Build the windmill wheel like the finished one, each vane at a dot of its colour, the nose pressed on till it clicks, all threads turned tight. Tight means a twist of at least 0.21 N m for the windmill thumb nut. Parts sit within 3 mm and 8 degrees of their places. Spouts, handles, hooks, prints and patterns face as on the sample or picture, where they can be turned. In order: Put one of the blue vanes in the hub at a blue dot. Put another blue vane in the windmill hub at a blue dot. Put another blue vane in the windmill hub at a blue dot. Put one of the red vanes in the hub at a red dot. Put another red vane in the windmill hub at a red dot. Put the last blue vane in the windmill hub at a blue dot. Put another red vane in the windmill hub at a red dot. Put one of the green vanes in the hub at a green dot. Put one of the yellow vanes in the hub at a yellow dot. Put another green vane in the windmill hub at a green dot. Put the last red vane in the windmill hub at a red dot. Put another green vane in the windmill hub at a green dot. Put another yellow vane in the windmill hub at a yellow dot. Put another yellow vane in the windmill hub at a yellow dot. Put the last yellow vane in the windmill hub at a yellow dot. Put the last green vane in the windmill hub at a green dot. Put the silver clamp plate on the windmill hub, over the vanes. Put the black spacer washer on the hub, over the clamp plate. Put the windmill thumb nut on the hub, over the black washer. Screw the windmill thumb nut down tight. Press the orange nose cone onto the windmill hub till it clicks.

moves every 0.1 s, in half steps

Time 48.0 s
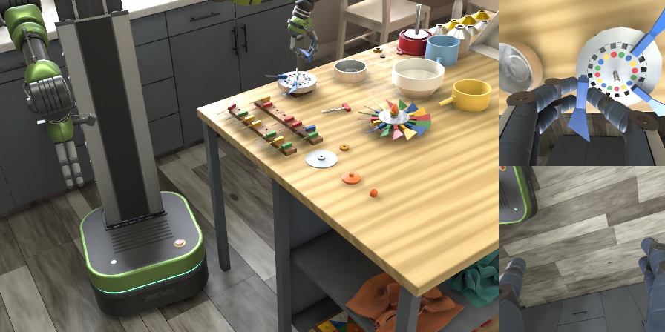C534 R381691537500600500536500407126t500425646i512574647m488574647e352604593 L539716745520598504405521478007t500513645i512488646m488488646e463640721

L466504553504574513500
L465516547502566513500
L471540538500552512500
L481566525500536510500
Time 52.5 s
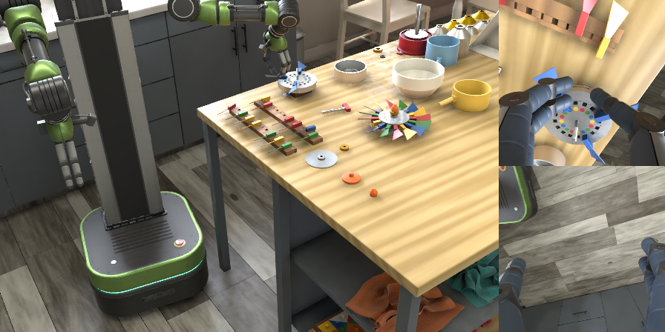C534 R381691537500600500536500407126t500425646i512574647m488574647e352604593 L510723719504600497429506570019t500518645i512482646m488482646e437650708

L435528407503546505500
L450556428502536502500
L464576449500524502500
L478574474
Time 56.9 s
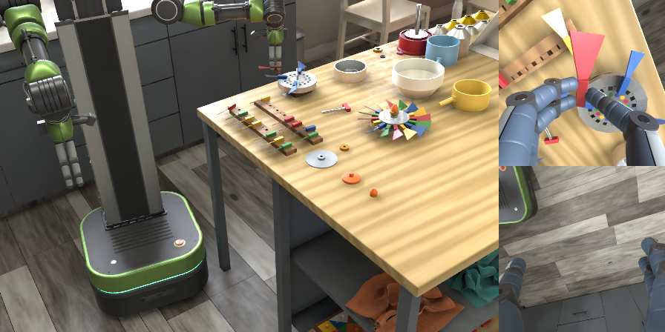C534 R381691537500600500536500407126t500425646i512574647m488574647e352604593 L511717727498600496514505599008t500512644i512488646m488487646e424652707

L540498596502594498500
L540500596500594498500
L540502594500592498500
L536508586500582498500
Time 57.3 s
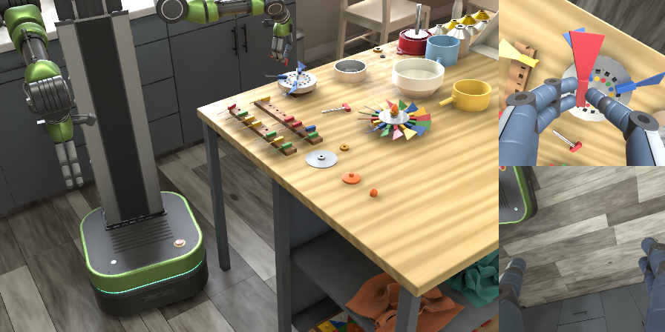C534 R381691537500600500536500407126t500425646i512574647m488574647e352604593 L518717743496600497565505576008t500512644i512488646m488487646e426652709

L532520573501568496500
L521544553501548496500
L512566533501530496500
L503564515
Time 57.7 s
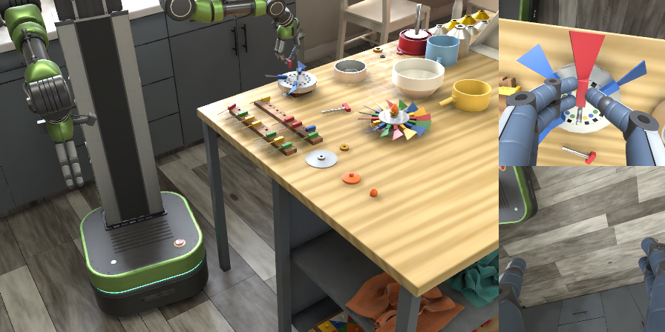C534 R381691537500600500536500407126t500425646i512574647m488574647e352604593 L522726752497600498583504555008t500512644i512488646m488487646e431651711

L499548506
L498524502
hold
hold
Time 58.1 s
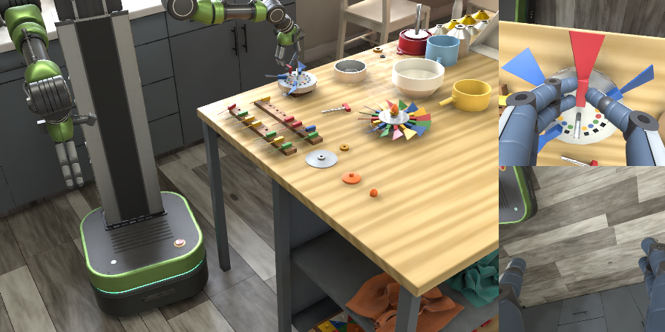C534 R381691537500600500536500407126t500425646i512574647m488574647e352604593 L522730752497600498584503555008t500512644i512488646m488487646e432651712

hold
L496502501500500502500
L498504502
L498504502498500502500
L498502502
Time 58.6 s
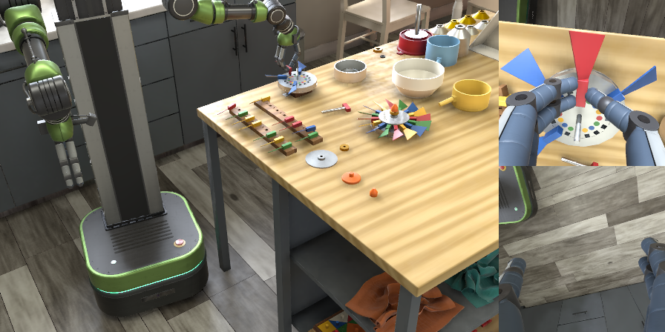C534 R381691537500600500536500407126t500425646i512574647m488574647e352604593 L522731752496600497584505555008t500512644i512488646m488487646e433651712

L498504502
L498506502500500500500
L498508502
L498508502
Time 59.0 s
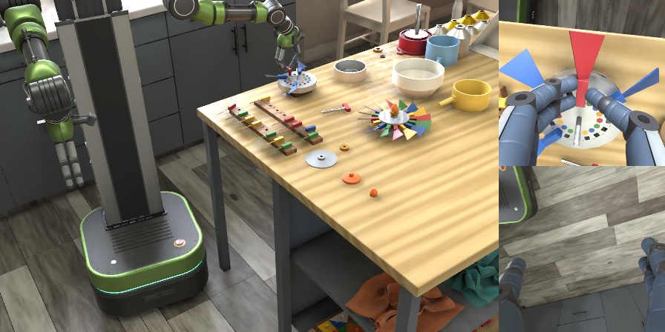C534 R381691537500600500536500407126t500425646i512574647m488574647e352604593 L522733752496600497584505555008t500512644i512488646m488487646e433651713

hold
hold
hold
L498502502
L498504502
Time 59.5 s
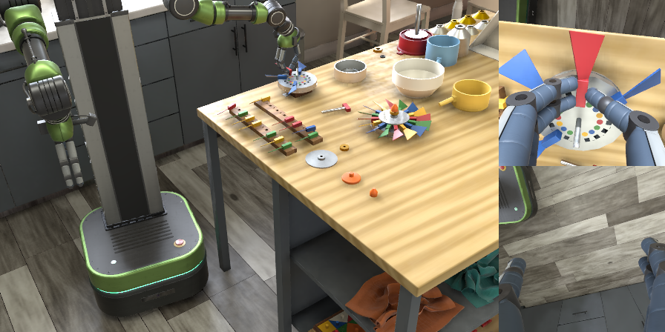C534 R381691537500600500536500407126t500425646i512574647m488574647e352604593 L522733752496600497584505555008t500512644i512488646m488487646e433651713

L498508502
L498508502
L498508502
L498506502
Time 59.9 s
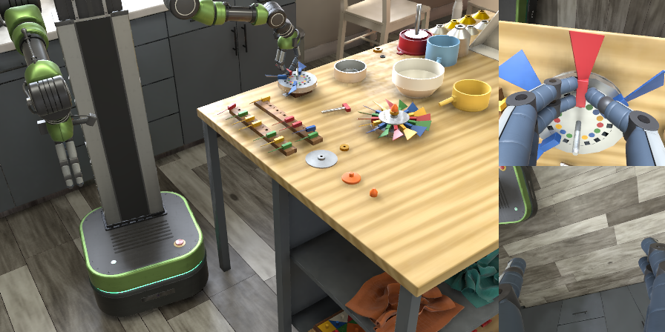C534 R381691537500600500536500407126t500425646i512574647m488574647e352604593 L522735752496600497584505555008t500512644i512488646m488487646e434651713

hold
hold
hold
L498498502t500495498i500505498m500505498
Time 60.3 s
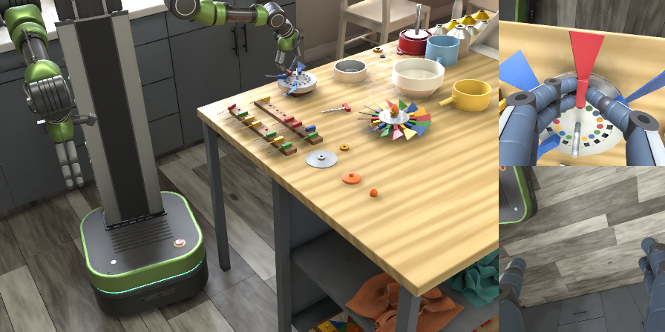C534 R381691537500600500536500407126t500425646i512574647m488574647e352604593 L522735752496600497584505555008t500512644i512488646m488487646e434651713

L498496502t500498499i500502499m500502499
Lt500501500i500499500m500499500
L498494502t500502500i500498500m500498500
L498486502t500503500i500497500m500496500
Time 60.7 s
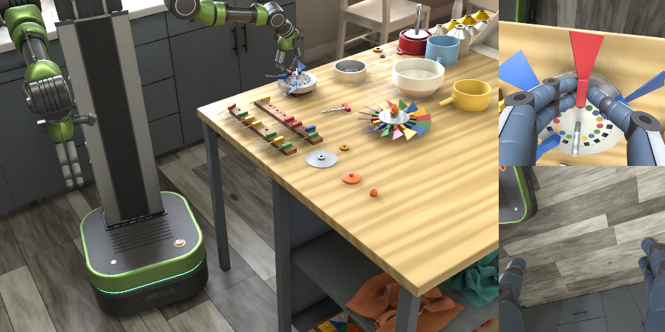C534 R381691537500600500536500407126t500425646i512574647m488574647e352604593 L522735752496600497584505555011t500514645i512486646m488486646e434651713

L496476499i500497500
L494468497500496498500t500502500i500497500
L487464492500490498500t500502500
L473472479501476496500t500502500m500499500
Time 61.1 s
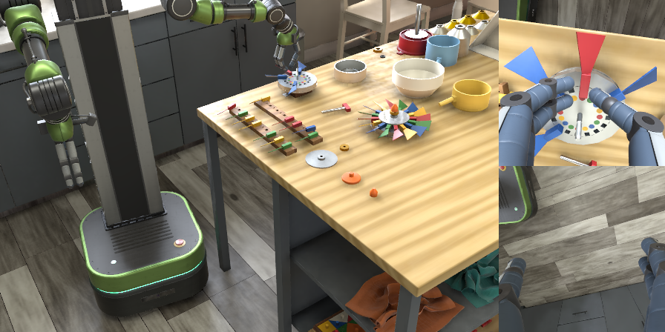C534 R381691537500600500536500407126t500425646i512574647m488574647e352604593 L521730751497600498582504558017t500517645i512483646m488483646e432651712

L454486463501458494500i500499500
L434496446499438492500t500502500
L420498435500422490500
L411498427500412490500t500501500
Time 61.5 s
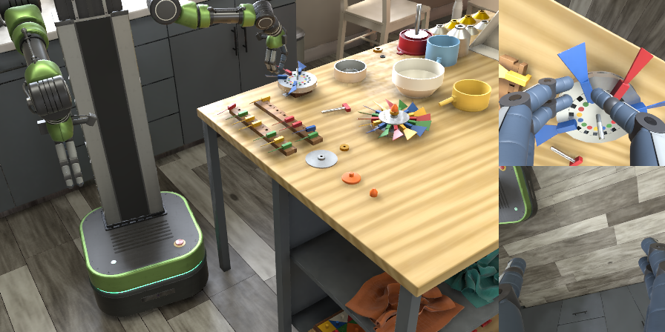C534 R381691537500600500536500407126t500425646i512574647m488574647e352604593 L510729741503600497555501584020t500519645i512482646m488482646e420652707

L407498427498408489500t500500501
L408498425495406493500
L410500425495406495500
L410500423494406499500
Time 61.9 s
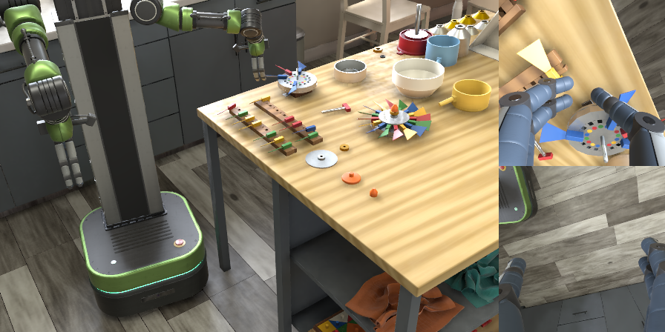C534 R381691537500600500536500407126t500425646i512574647m488574647e352604593 L494729728509600499502501600020t500519646i512482646m488482646e407651706

L410500423492408501500
L408500423491408505500
L410500423491408506500
L415502428490414508500
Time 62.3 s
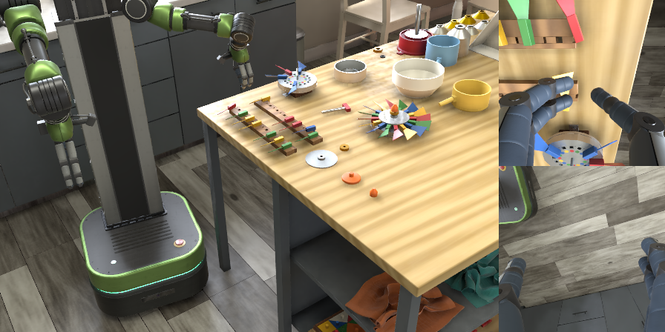C534 R381691537500600500536500407126t500425646i512574647m488574647e352604593 L479729714508600500449504586020t500519646i512482646m488482646e401650709

L424506434492422511500
L442526449492440511500
L462544465494460509500
L479550480495478505500
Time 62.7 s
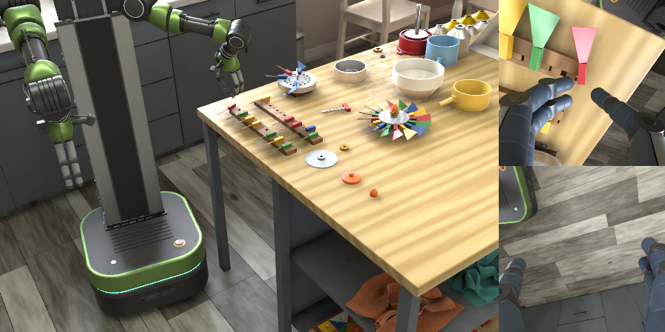C534 R381691537500600500536500407126t500425646i512574647m488574647e352604593 L469733706504600499423503564020t500519646i512482646m488482646e400650711

L491542492
L496524497
hold
hold
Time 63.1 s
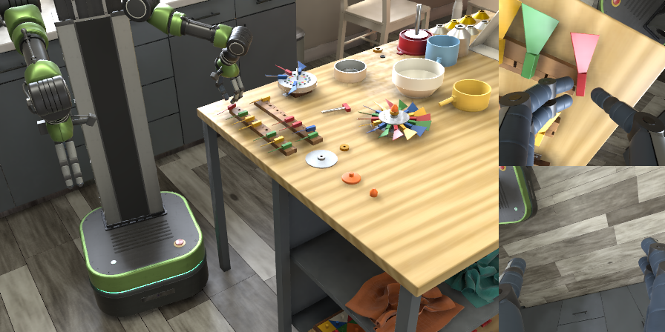C534 R381691537500600500536500407126t500425646i512574647m488574647e352604593 L468738705503600498422503562020t500519646i512482646m488482646e402650711

L500500502
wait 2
L502508500
L502516500
L502524500
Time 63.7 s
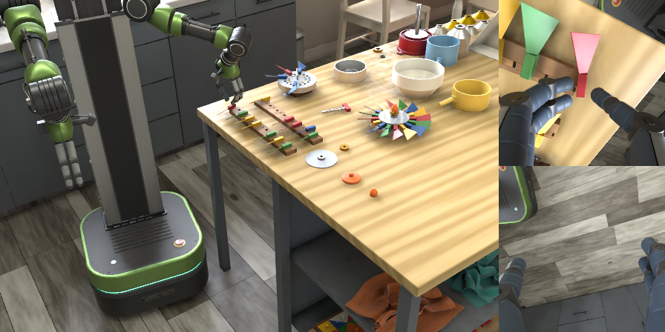C534 R381691537500600500536500407126t500425646i512574647m488574647e352604593 L469739705503600498422503562020t500519646i512482646m488482646e403650711

L502526500498502500500
L500522502
L500518502
hold
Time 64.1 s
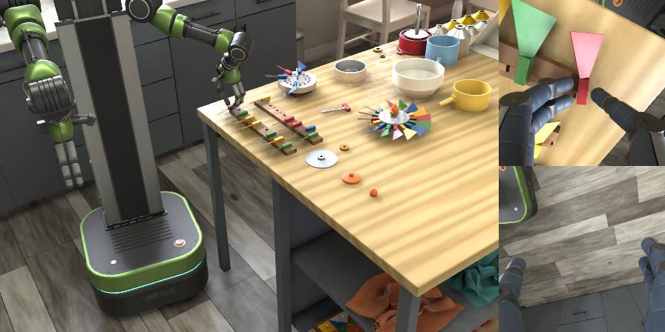C534 R381691537500600500536500407126t500425646i512574647m488574647e352604593 L469743705503600497422504563020t500519646i512482646m488482646e404650710

hold
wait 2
Lt500494499i500504500m500504500
Lt500494499
Lt500495500i500504500
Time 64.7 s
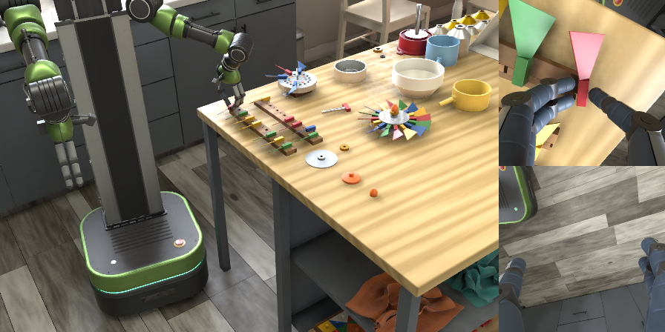C534 R381691537500600500536500407126t500425646i512574647m488574647e352604593 L469744705503600497422504563013t500515645i512485646m488485646e405650710

Lt500496500i500505500m500504500
Lt500501500m500504500
Lt500501500i500500501m500504500
Lt500496498i500502499m500501499
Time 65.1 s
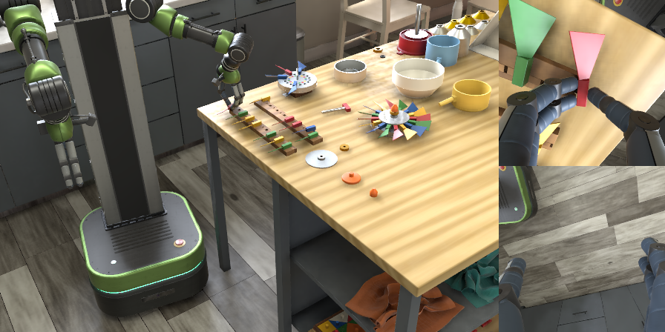C534 R381691537500600500536500407126t500425646i512574647m488574647e352604593 L469744705503600497422504563010t500515646i512487647m488488647e405650710

Lt500491497i500504498m500502499
Lt500488496i500507497m500504498
Lt500490496m500506497
L498498502m500507497
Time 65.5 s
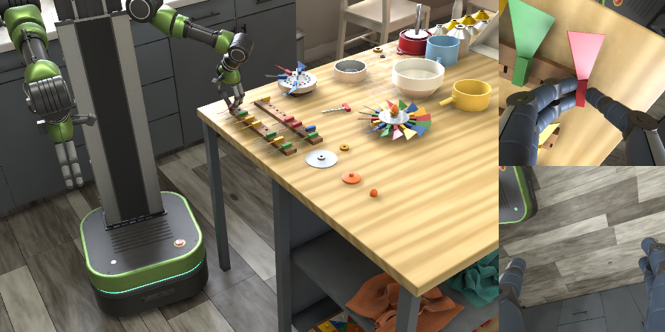C534 R381691537500600500536500407126t500425646i512574647m488574647e352604593 L469744705503600497422504563007t500512645i512487647m488487646e404650710

L500494502t500492497i500508497
L500482502
L500464502
L502440502500498498500
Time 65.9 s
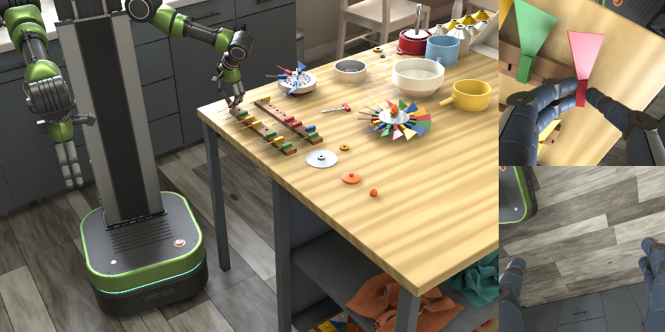C534 R381691537500600500536500407126t500425646i512574647m488574647e352604593 L469741705503600497422504563007t500512645i512487647m488487646e403650710

L509418506497498493500
L528404513492496486500
L553396524488492478500
L578398532485486471500
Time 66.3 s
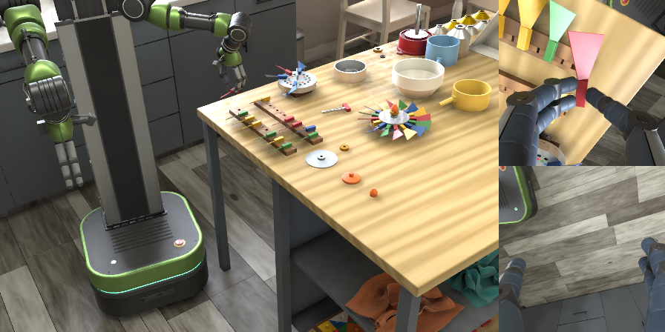C534 R381691537500600500536500407126t500425646i512574647m488574647e352604593 L474726707510599494421512560007t500512645i512487647m488487646e399649710

L597404539482484466500
L608422544480482466500
L612442546479480468500
L608466546479478470500
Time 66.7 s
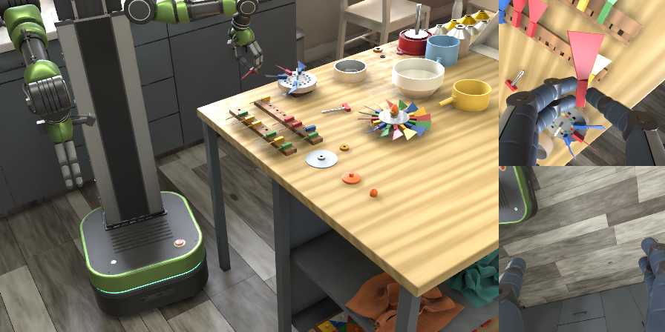C534 R381691537500600500536500407126t500425646i512574647m488574647e352604593 L492711713530594485420534549007t500512645i512487647m488487646e404650706

L602482544479478472500
L596494543480476476500
L588498542480476478500
L582500539477474480500
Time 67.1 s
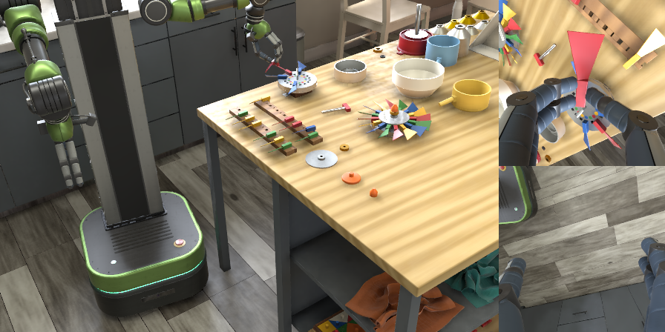C534 R381691537500600500536500407126t500425646i512574647m488574647e352604593 L510709721547586478421551532007t500512645i512487647m488487646e415652706

L575500538477474482500
L567500534476472484500
L559500533476470486500
L551500531473468489500
